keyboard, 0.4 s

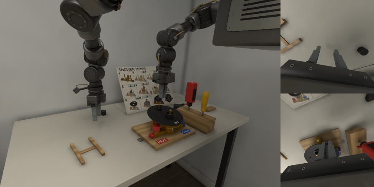R 127 233 757, 0 100 0, 87 0 49, 8. L -199 325 672, 0 100 1, 4 -1 100, 44. Base. Camera 386, 1 29 96, 100 -4 0

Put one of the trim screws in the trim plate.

R> a36 r11 s83 q14 x8
